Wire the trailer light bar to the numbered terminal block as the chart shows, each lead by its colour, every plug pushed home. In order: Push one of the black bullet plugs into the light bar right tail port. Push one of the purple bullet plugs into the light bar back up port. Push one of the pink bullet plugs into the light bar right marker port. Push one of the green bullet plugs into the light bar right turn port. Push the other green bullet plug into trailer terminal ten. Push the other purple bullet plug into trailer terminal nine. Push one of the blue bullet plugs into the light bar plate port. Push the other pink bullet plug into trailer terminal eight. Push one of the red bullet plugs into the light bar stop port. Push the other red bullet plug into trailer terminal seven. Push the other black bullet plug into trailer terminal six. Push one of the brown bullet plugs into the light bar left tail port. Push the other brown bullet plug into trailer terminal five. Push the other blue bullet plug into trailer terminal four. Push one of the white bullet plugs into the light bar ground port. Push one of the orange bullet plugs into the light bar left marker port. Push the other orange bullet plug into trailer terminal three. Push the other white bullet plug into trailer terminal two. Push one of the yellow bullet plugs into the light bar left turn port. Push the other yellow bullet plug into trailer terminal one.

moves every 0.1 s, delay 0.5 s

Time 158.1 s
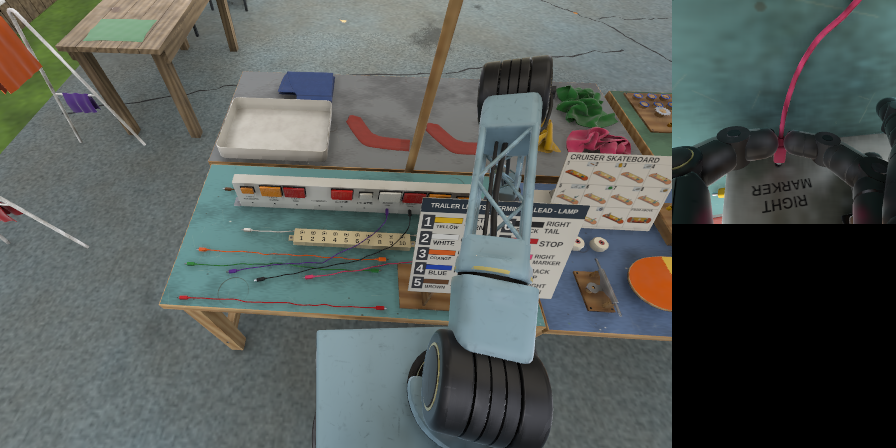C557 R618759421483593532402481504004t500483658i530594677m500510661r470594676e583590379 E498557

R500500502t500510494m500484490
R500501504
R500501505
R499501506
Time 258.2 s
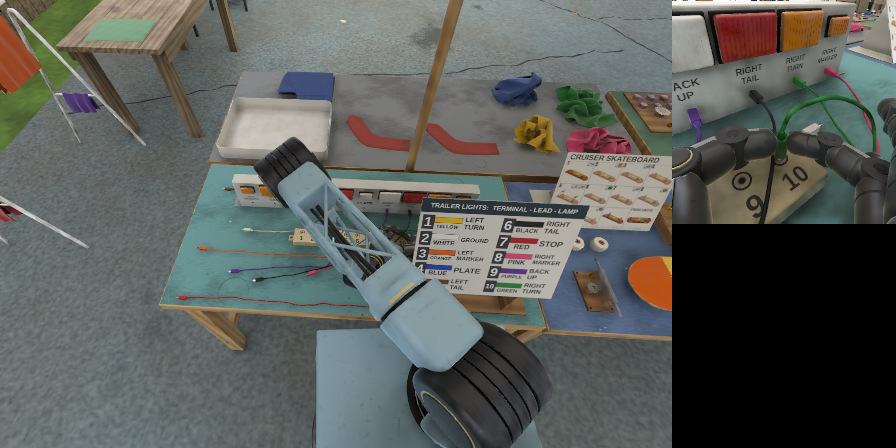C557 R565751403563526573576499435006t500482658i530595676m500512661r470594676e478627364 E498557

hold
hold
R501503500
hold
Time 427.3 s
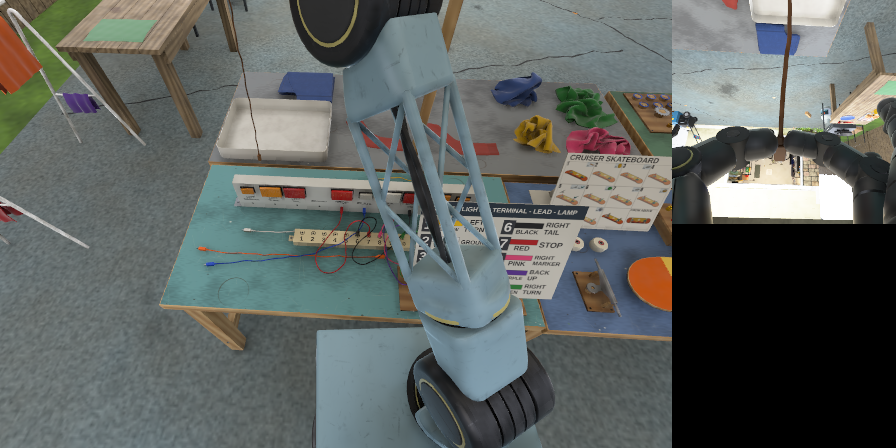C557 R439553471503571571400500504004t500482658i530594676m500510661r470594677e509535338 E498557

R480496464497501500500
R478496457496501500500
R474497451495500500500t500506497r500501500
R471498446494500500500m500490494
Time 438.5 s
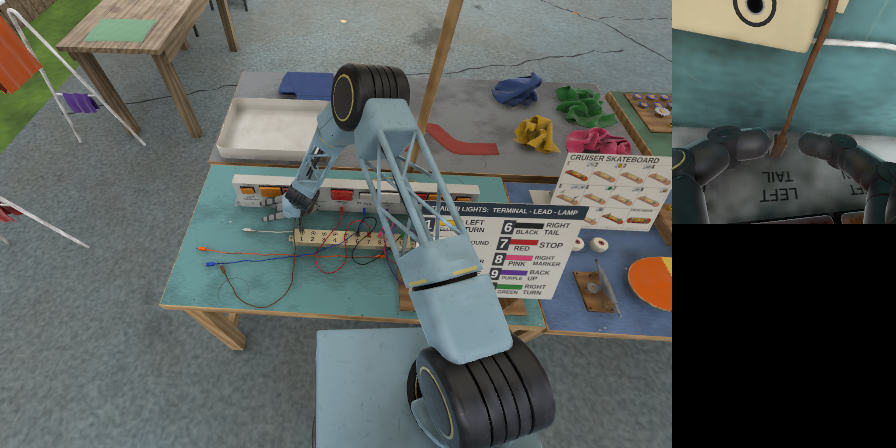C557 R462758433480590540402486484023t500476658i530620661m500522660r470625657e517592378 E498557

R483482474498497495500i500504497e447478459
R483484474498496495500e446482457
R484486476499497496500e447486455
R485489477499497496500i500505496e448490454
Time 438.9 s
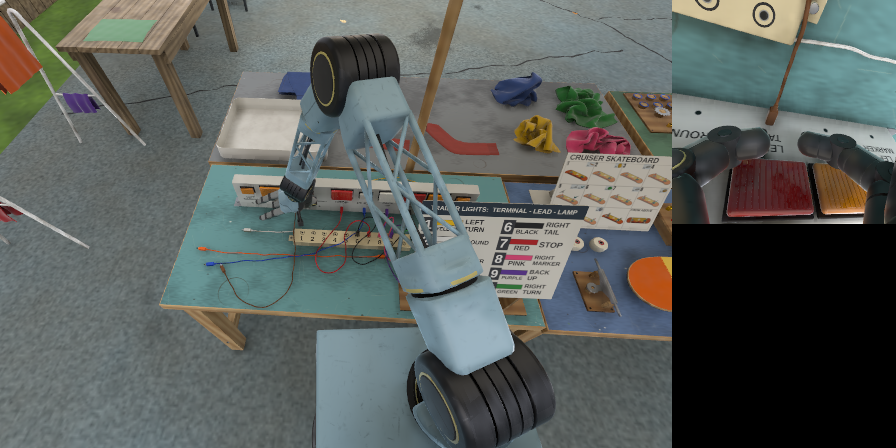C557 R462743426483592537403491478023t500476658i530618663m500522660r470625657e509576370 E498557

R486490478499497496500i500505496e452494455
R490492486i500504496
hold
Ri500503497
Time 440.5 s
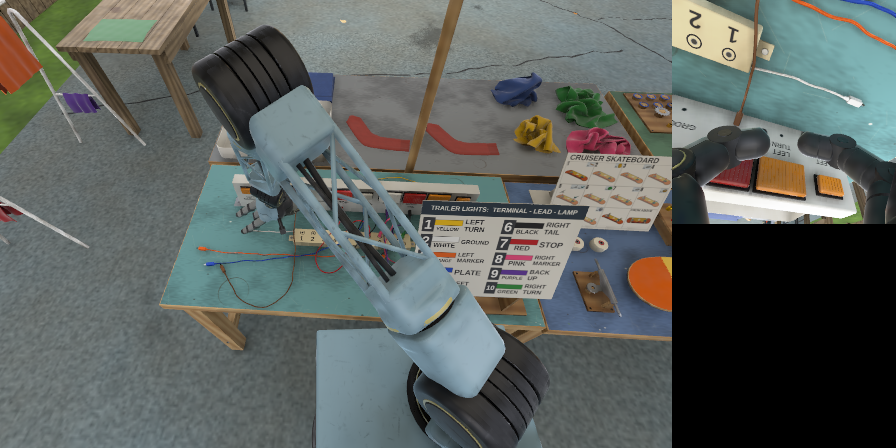C557 R451732409490594533404500471023t500476658i530620661m500522660r470625657e477562340 E498557

R499500499
R498501498499500500500
R498502497
R497502496499499500500
R497502495
R496502494499499500500
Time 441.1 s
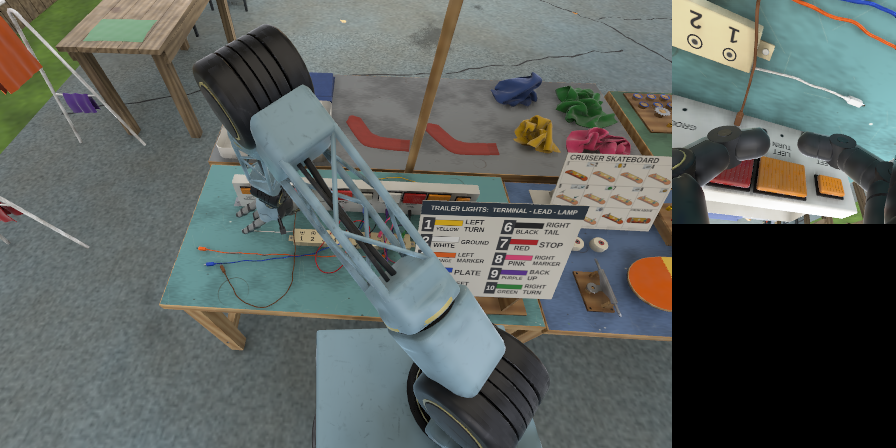C557 R451732409490594533404500471023t500476658i530618663m500522660r470625657e477562340 E498557

R495503493498499501500e501501502
R493503492498498501500e503501504
R495503493e503501504
R493504491498498500500e500501501
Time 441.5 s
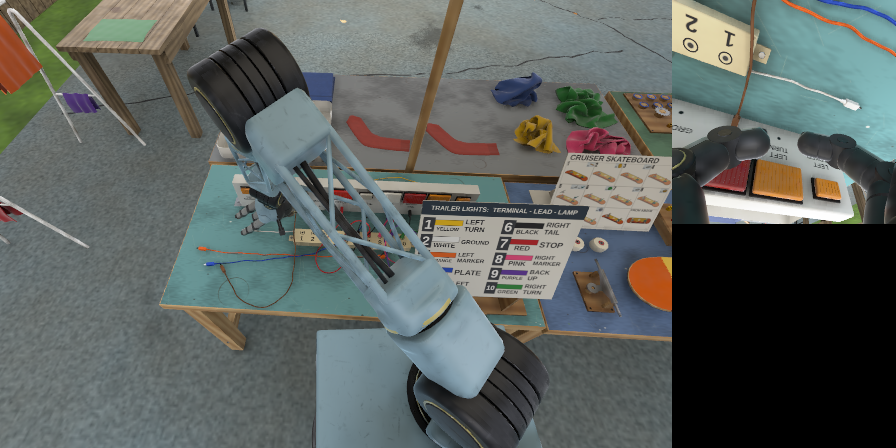C557 R450733408489594532405499470023t500476658i530619662m500522660r470625657e475563339 E498557

R493504490497498500500e500502501
R492505489497498500500
R492505488497498501500
R492504487497498501500
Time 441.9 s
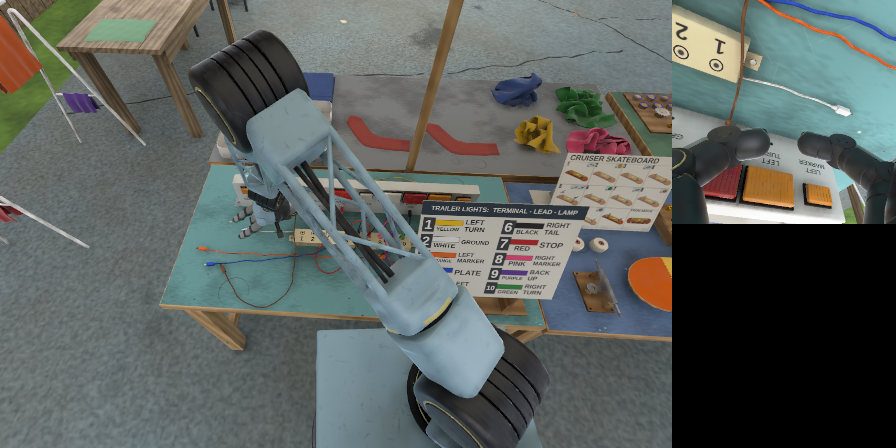C557 R447734405488595529405498468023t500476658i530619662m500522660r470625657e475563339 E498557

R492504487497498500500e501501502
R492505487497498500500e499502501
R492506486497498500500e500503502
R492506485497498500500e500503502
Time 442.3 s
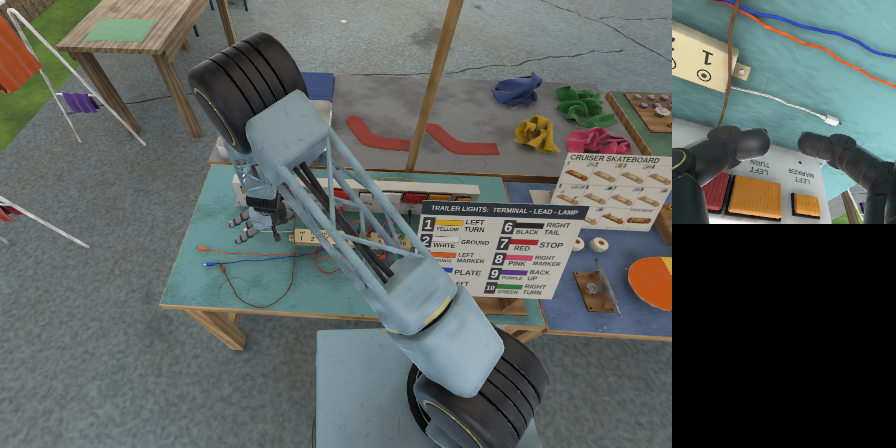C557 R445736401487596526406497466023t500476658i530619662m500522660r470625657e475564339 E498557

R493505485497497500500e500502502
R493505485496497499500e500502502
R492505484496498499500e500503502
R493506485497498499500e500503502
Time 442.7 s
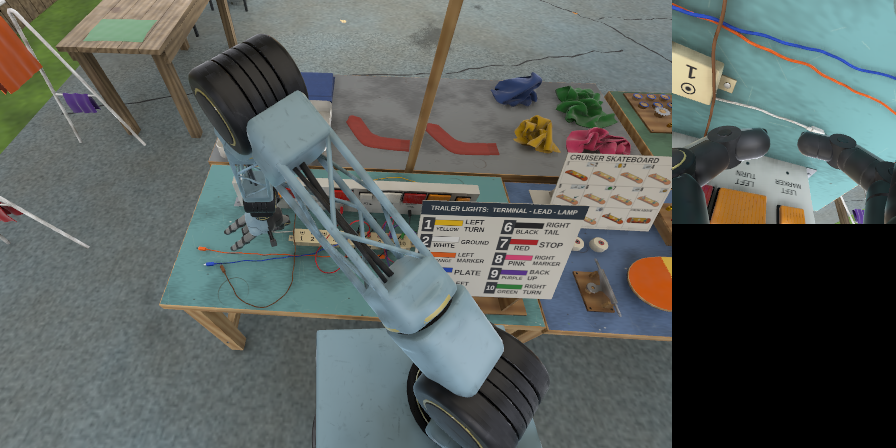C557 R441738395486597522407495463023t500476658i530619662m500522660r470625657e475565340 E498557

R493505485497498499500e499503502
R494505485497497499500e499503502
R494505485498497499500e500503502
R495505485498498498500e500503502
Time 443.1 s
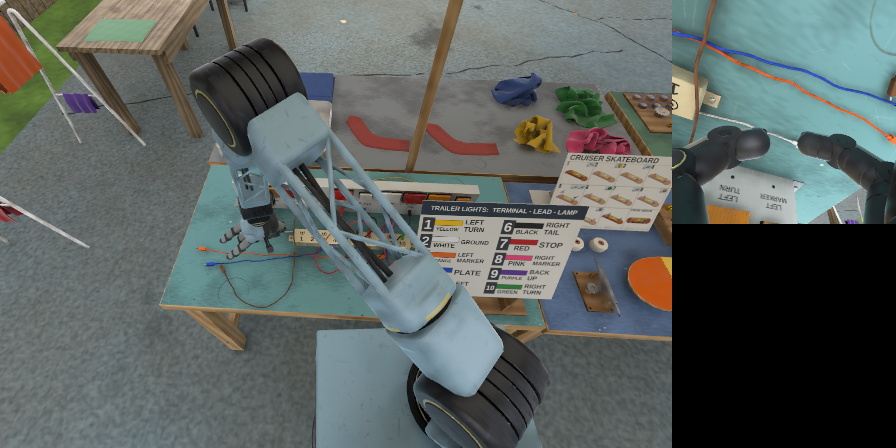C557 R438740389487598517408494460023t500476658i530619662m500522660r470625657e474566341 E498557

R494504486498498498500e500503502
R494504488498498498500e500503502
R494504488499497499500e500503502
R494504488499497499500e500503502
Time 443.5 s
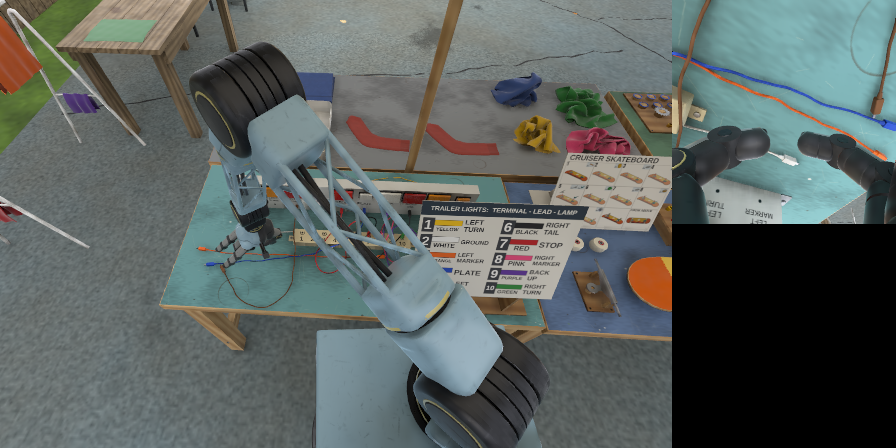C557 R436742383488598513410494458023t500476658i530619662m500522660r470625657e474567341 E498557

R495503488499498498500e499503502
R494503489500498498500e499503502
R494503491e499503501
R494503491501498499500e500504502
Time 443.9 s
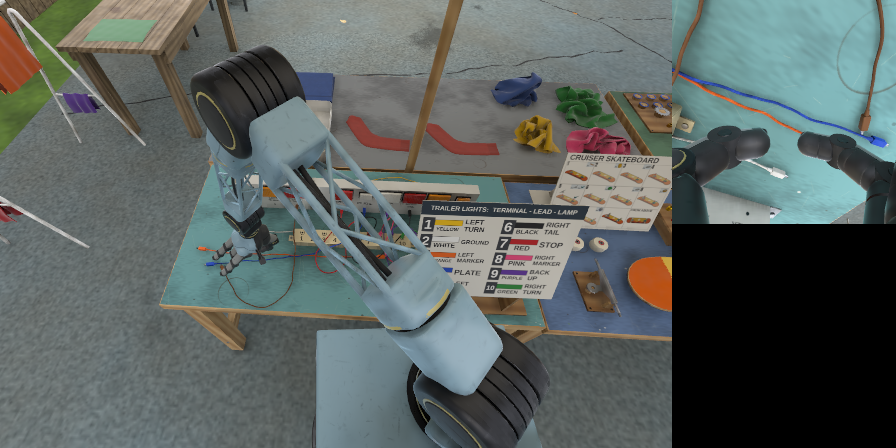C557 R433744378490599510411495455023t500476658i530619662m500522660r470625657e474568342 E498557

R493502492501498499500e500504502
R493502493501498499500e499503502
R492502494501498500500e499503501
R492501495502498500500e499503501
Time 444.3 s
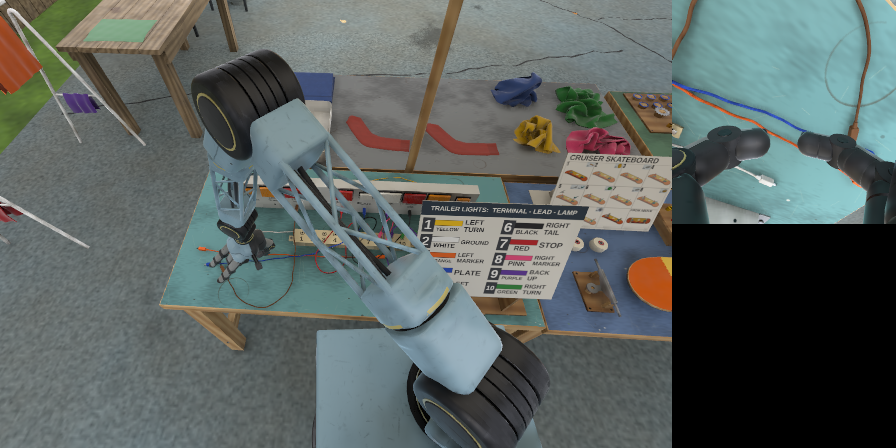C557 R431746373492599510412497452023t500476658i530619662m500522660r470625657e473570342 E498557

R491501496502498500500e500502501
R491500496502498500500e499503501
R490500497503498501500e499503501
R489500497e499502501
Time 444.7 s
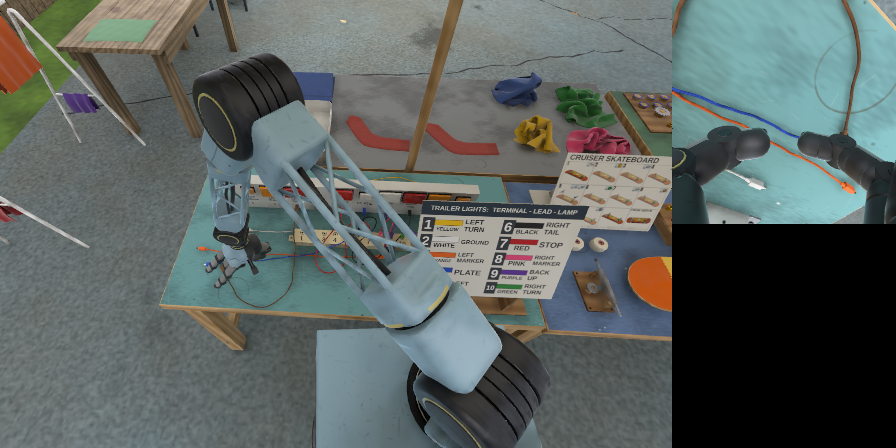C557 R428747370493599511414499450023t500476658i530619662m500522660r470625657e473571343 E498557

R489500497503499502500e499503501
R489499498503499502500e499502500
R489499497503498502500e499502500
R488498498503498502500e498502500
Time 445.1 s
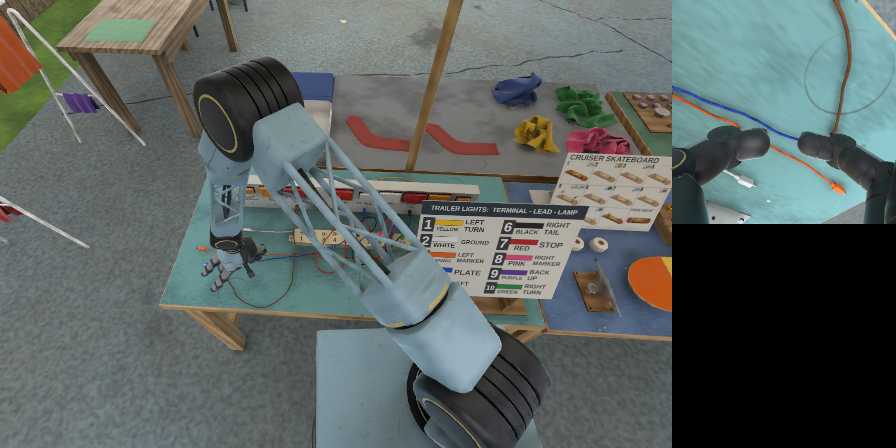C557 R424747368492599513415501447023t500476658i530619662m500522660r470625657e473572343 E498557

R488499498503499503500e498502500
R488499498502499503500e498502499
R488498498502499503500e499501499
R488497498502499503500e499502500
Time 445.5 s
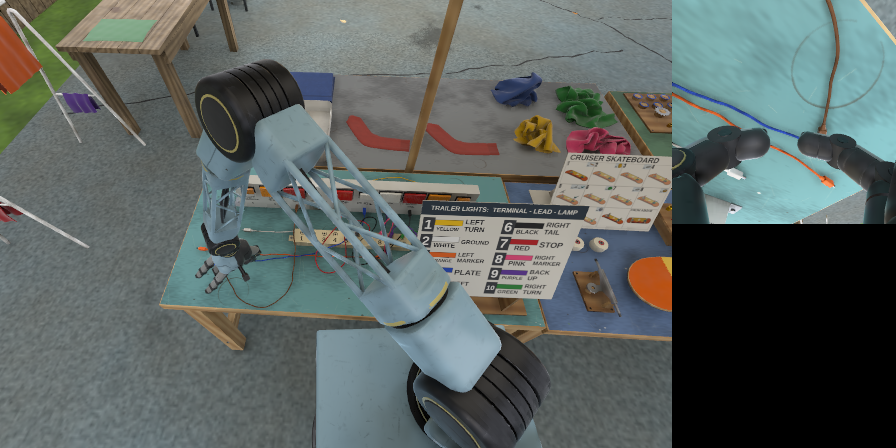C557 R420747367490598517416501446023t500476658i530619662m500522660r470625657e473573344 E498557

R489497498502499503500e499501500
R489498498502499503500e499502500
R489498498502499503500e499502500
R490498498502499503500e499502500
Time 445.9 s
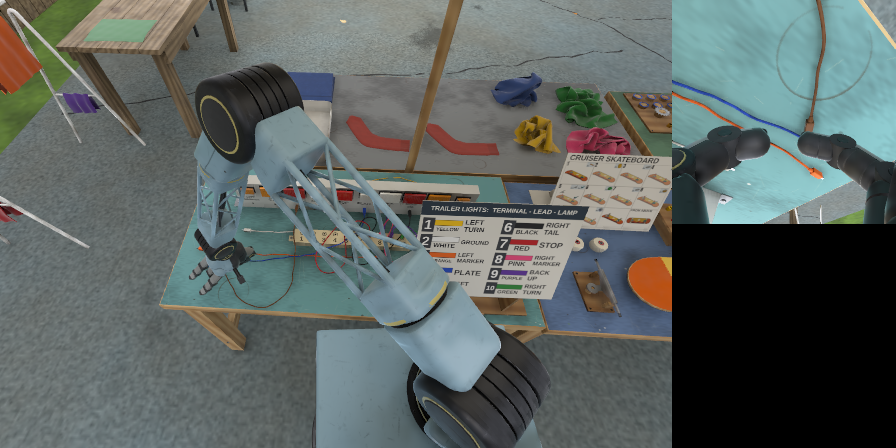C557 R415747367486597520417500444023t500476658i530619662m500522660r470625657e472574344 E498557

R491498498e500501501
R492498498501499502500
R492498499501499502500
R494498499501499502500
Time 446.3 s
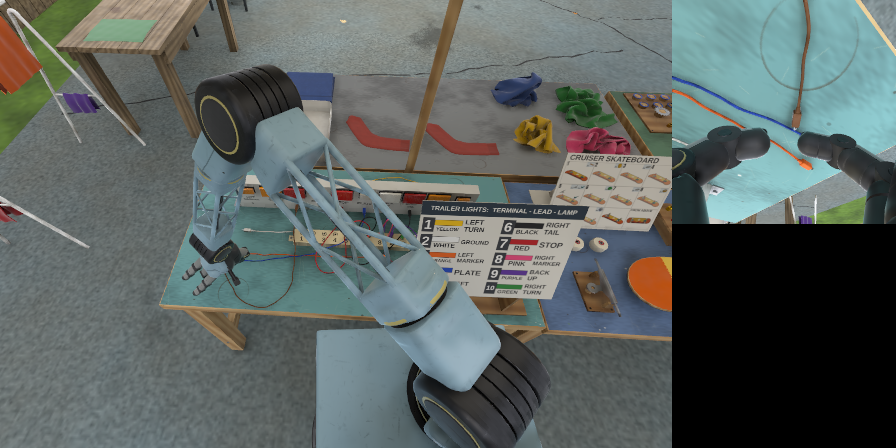C557 R410746366482596522418498443023t500476658i530619662m500522660r470625657e472574344 E498557

R494498498501500502500
R496498499501500502500
R497499499
R498499500
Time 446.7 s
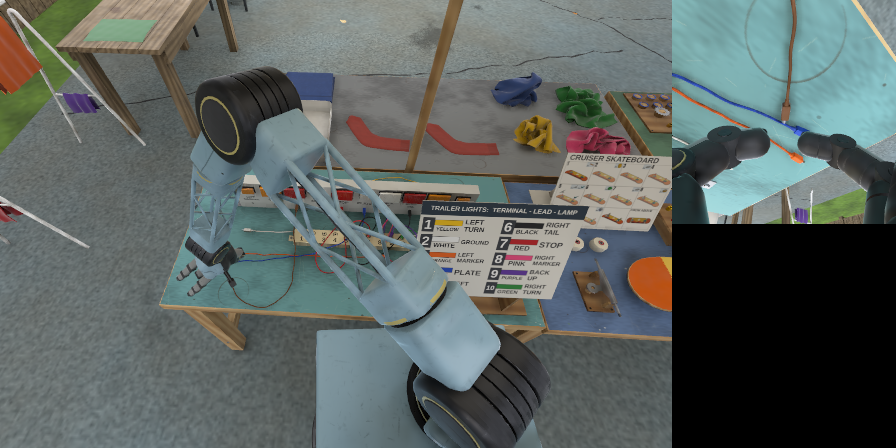C557 R406745365479595524419497442023t500476658i530619662m500522660r470625657e472575344 E498557

hold
hold
hold
R501517501500498501500
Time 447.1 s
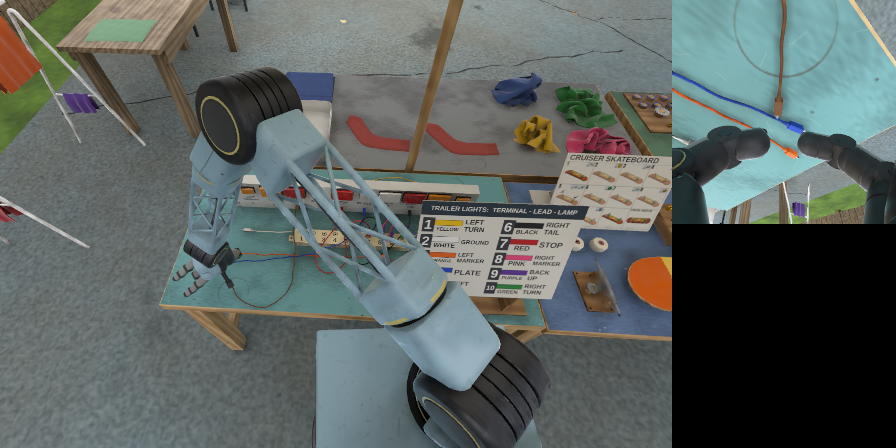C557 R404744365477594525419496442023t500476658i530619662m500522660r470625657e472575345 E498557

R501534502500497501500
R501546504500496500500
R499543505500496501500
R499533505
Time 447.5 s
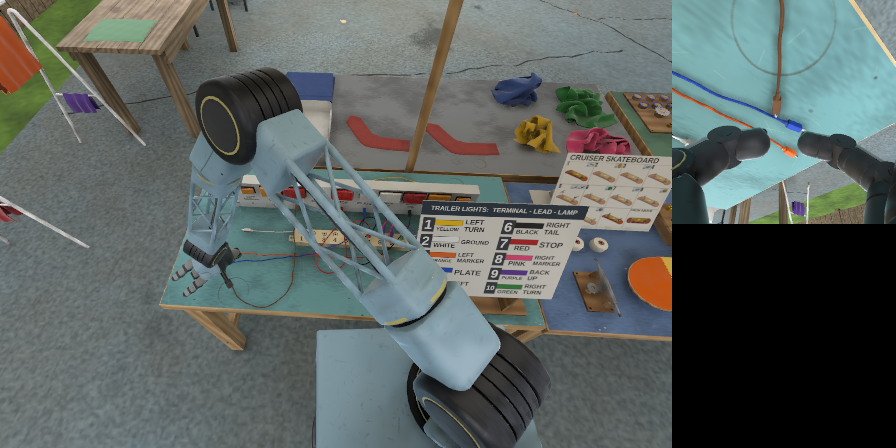C557 R403744365477594525419495442023t500476658i530619662m500522660r470625657e472576345 E498557

R497521507
R496509506
hold
Ri500506495
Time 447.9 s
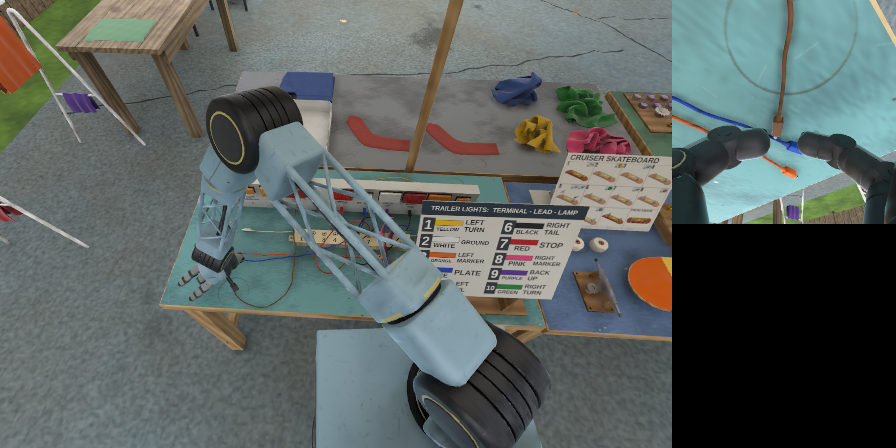C557 R404757366476594524422495438023t500476658i530619662m500522660r470625657e471585349 E498557

Ri500506494
Ri500506494
R500500500i500504496
R500501501i500505495
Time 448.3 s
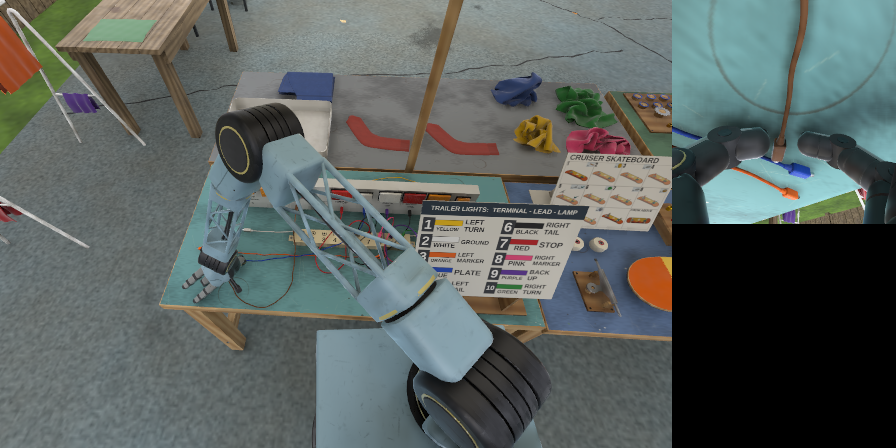C557 R402765368474594523423494437023t500476658i530620661m500522660r470625657e470595353 E498557

Ri500505495
R499501501
R499502501
Ri500505495
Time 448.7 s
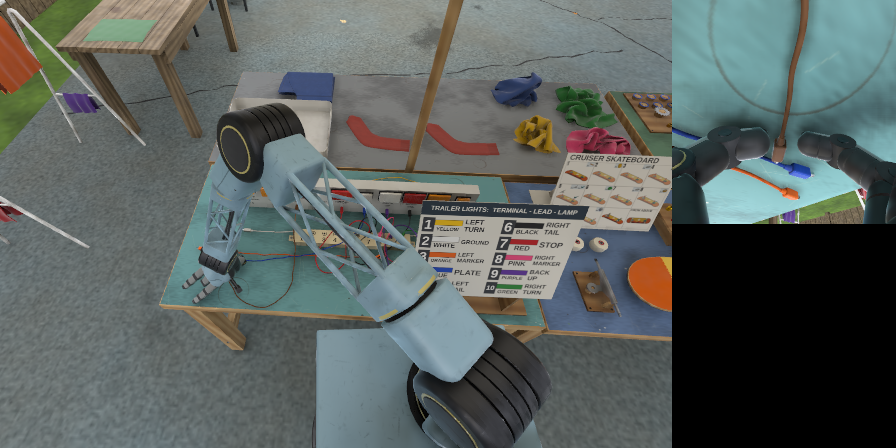C557 R402765368474594523422494437023t500476658i530622660m500522660r470625657e471596353 E498557

Rt500503500i500503498m500497500
Rt500504501m500495500
hold
R499501499500500500500t500503501m500495500
Rt500503501m500495500
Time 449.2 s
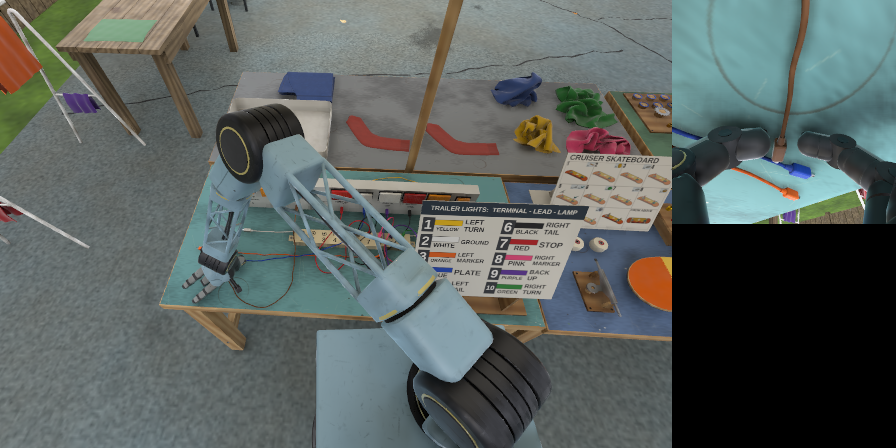C557 R402765368474594523422494437022t500476657i530622659m500522660r470625657e470596353 E498557

Rm500495500
Rt500503500m500495500
Rt500504500m500495500
Rt500504500m500495500
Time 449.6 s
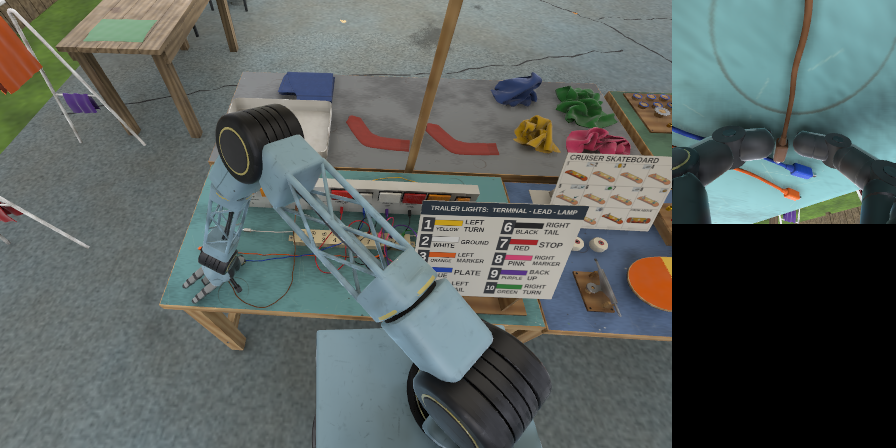C557 R402765368474594524422495437015t500480657i530624657m500518660r470625657e470596353 E498557

Rt500499500m500498500
Rt500502498i500497502m500494496r500498501
R499502500t500505496i500493506m500489492r500495505
R500502500t500509495i500493506m500485490r500493506
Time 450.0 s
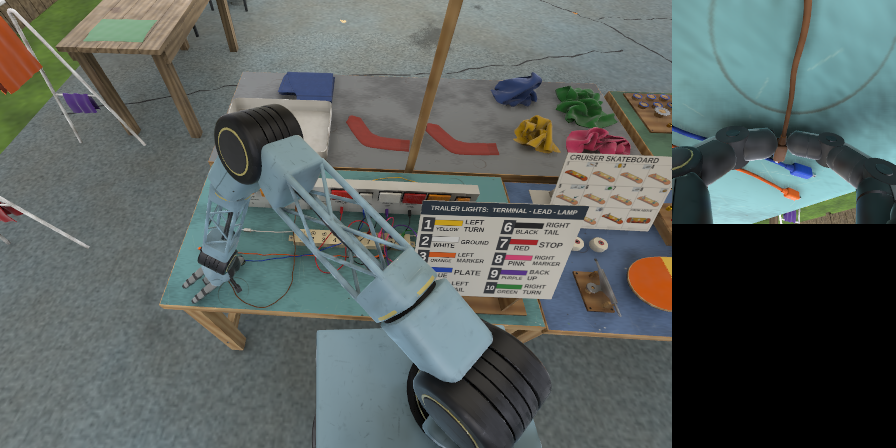C557 R402765368475594524422495437006t500482658i530625657m500512660r470625657e470596352 E498557

R500502500i500492506r500492506
Ri500492506m500485491r500492506
R500503500r500492506
R500503501i500492506r500492505
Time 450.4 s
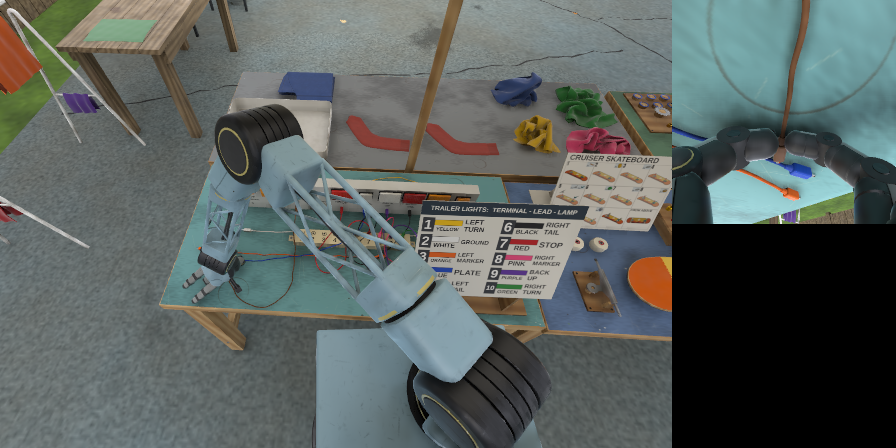C557 R402765368474594524422495437005t500483657i530623658m500511660r470623658e470596352 E498557

Rr500492505
Rr500492505
Rr500492505
Ri500492506r500492504
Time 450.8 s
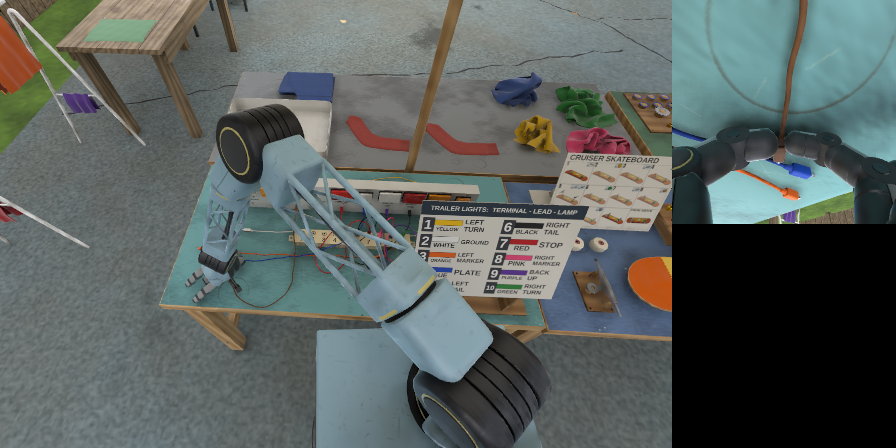C557 R402765368474594523422494437004t500483657i530620660m500511660r470614665e470596353 E498557

hold
hold
R501488498r500496502
R503477496
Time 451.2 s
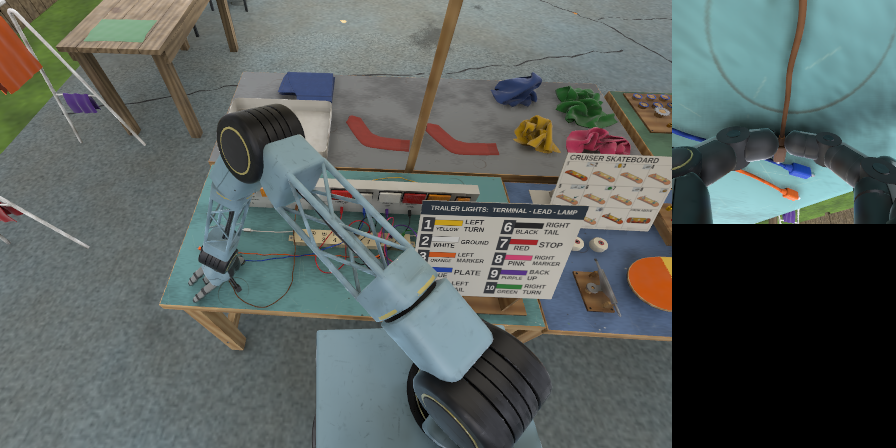C557 R402765369474594523422493437004t500483657i530619661m500511660r470605672e470596353 E498557

R502472497500498498500i500492505r500497501
R503478498499496497500t500508496i500492505m500487492
R499480500498496497500t500507497i500492505m500488493
R500481499497496497500t500506498i500492505m500489494e491478480
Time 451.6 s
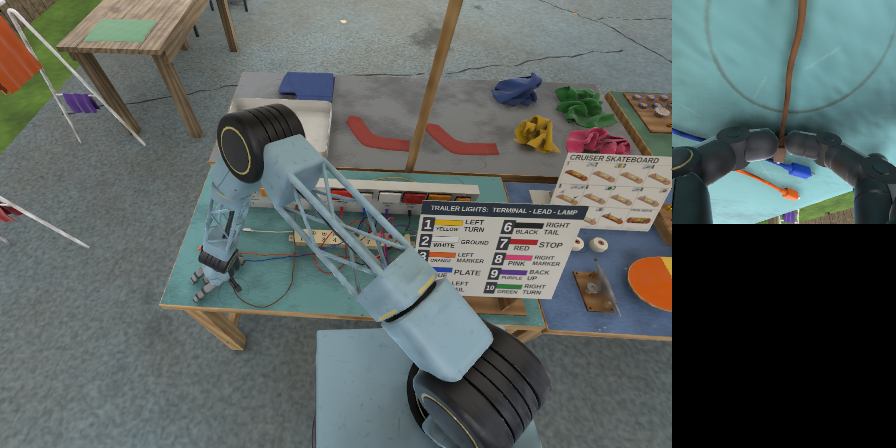C557 R402765368474594522422493437004t500483657i530619662m500511660r470598675e470596353 E498557

R500479500497496497500t500505498i500492505m500491495e504482495
R502480500497495497500t500504498i500491504m500493496r500499500e519489513
R502481499497495497500t500506497i500492504m500491495e530495525
R505480497496493495500m500490494r500501500e539499534
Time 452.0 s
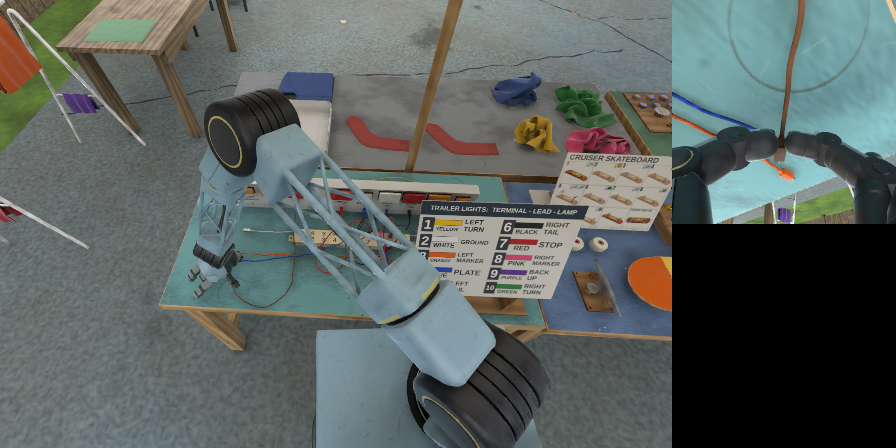C557 R403756367475594521424495435004t500483657i530608669m500511660r470594676e470586349 E498557

R509478494495490493500t500507496m500488493r500501500
R511478494494489492500t500508495m500487492
R511479493493488492500t500509495m500486491
R510478492493488492500t500510494m500485490
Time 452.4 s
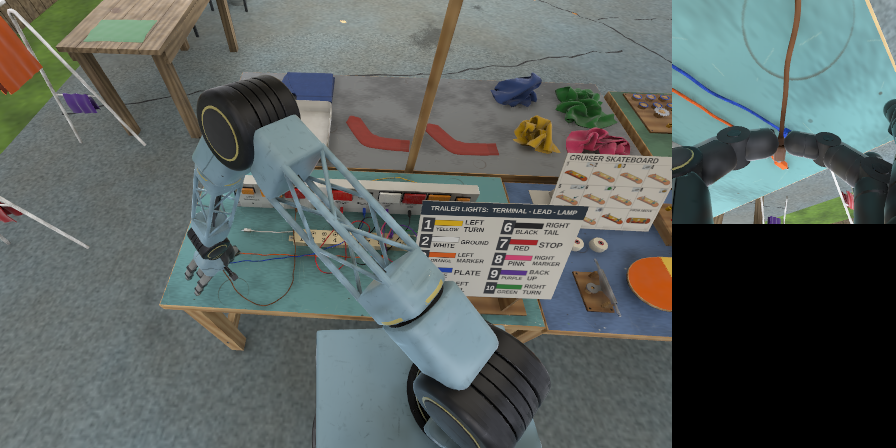C557 R403748367477596516428495430004t500483658i530597675m500510660r470593676e470579346 E498557

R517476488492484489500m500484490
R526473483491479484500
R532470481490474479500
R533465483491470475500e496499497
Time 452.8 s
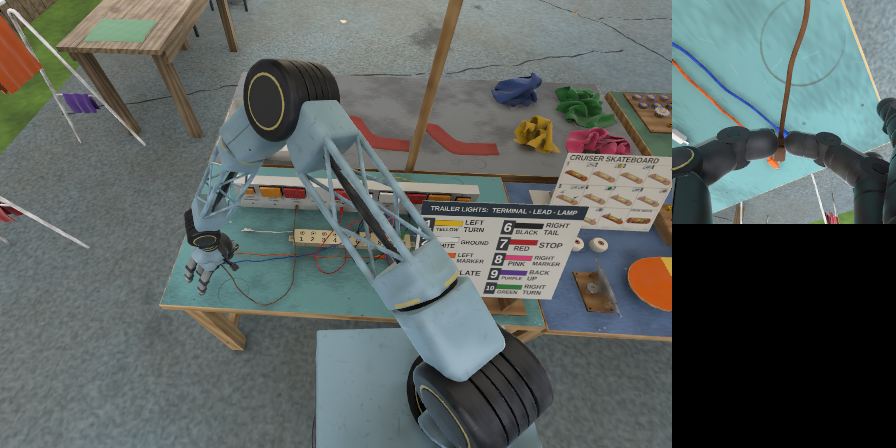C557 R406739365485599508438497422004t500483658i530594677m500510660r470594676e485579358 E498557

R532461485493468473500
R530458488496468472500
R531459489500468471500
R532460491503468471500
